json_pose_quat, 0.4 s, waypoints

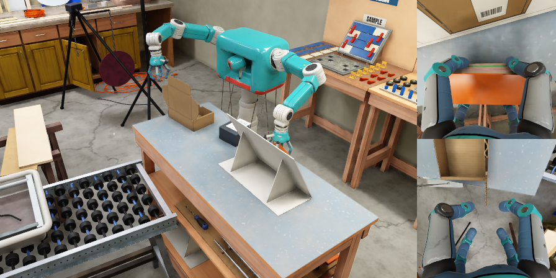R 591 -142 229, -2 11 -99, 73 -68 -9, 55, tips 0 -34 123, 35 0 123, 0 34 123, -34 0 123. L 436 608 42, -1 0 -100, 40 -91 0, 76, tips 0 47 123, 45 0 123, 0 -43 123, -41 0 123. Base. Camera 1669 1507 1067, -55 -63 -54, -75 66 0
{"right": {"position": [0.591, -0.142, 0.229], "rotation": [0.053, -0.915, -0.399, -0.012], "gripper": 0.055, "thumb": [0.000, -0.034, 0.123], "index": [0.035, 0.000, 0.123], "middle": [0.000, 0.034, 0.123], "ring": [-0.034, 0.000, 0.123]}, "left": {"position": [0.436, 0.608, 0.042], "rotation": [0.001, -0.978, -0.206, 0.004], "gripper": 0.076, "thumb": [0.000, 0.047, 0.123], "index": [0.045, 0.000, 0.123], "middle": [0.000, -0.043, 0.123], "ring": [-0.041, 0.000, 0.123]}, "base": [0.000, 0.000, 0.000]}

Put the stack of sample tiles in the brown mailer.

{"right": {"thumb": [0.000, -0.035, 0.123], "index": [0.034, 0.000, 0.123]}, "left": {"position": [0.444, 0.550, 0.118], "rotation": [0.003, -0.994, -0.113, 0.004], "gripper": 0.062, "thumb": [0.000, 0.030, 0.121], "index": [0.012, 0.000, 0.114], "middle": [0.003, -0.013, 0.115], "ring": [-0.014, 0.000, 0.116]}}
